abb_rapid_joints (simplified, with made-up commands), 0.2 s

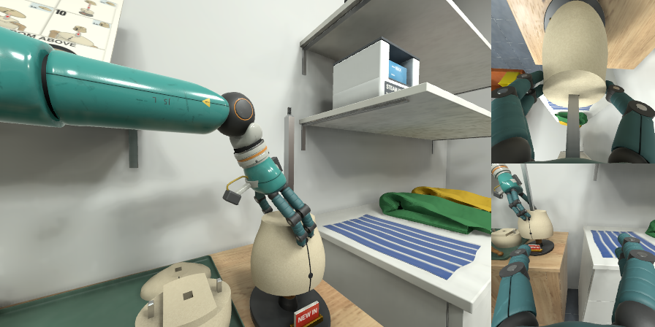R joints -53 44 26 128 -5 22 142, 268 -430 984, 96 26 -4, 26 -96 8, 126, tips 0 -75 146, 12 74 147, -12 74 147. L joints 94 19 -72 71 -90 61 84, 502 -169 983, 12 -47 -88, 97 24 1, 85, tips 0 53 145, 12 -50 146, -12 -49 147. Torso joints 488. Base. Head -12 2. Camera 196 -19 1116, 98 -21 -3, -21 -98 0
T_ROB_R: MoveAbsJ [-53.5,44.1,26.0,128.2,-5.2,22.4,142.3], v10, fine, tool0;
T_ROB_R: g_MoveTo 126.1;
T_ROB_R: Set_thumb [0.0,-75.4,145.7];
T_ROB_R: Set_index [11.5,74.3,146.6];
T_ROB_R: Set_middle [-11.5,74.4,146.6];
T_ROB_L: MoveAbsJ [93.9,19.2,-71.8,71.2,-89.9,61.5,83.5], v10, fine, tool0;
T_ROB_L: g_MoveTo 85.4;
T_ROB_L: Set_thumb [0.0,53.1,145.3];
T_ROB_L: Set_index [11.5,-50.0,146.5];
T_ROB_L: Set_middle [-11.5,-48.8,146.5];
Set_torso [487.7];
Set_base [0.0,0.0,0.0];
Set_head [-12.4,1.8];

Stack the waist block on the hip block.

T_ROB_R: MoveAbsJ [-53.4,44.1,26.0,128.2,-5.1,22.4,142.3], v10, fine, tool0;
T_ROB_R: Set_thumb [0.0,-74.6,145.8];
T_ROB_R: Set_index [11.5,74.1,146.7];
T_ROB_R: Set_middle [-11.5,74.3,146.6];
T_ROB_L: MoveAbsJ [94.2,19.0,-71.9,70.8,-90.1,61.8,83.9], v10, fine, tool0;
T_ROB_L: g_MoveTo 70.9;
T_ROB_L: Set_thumb [0.0,52.1,145.3];
T_ROB_L: Set_index [11.5,-50.0,147.5];
T_ROB_L: Set_middle [-11.5,-48.8,147.5];
Set_base [-0.2,-0.2,0.0];
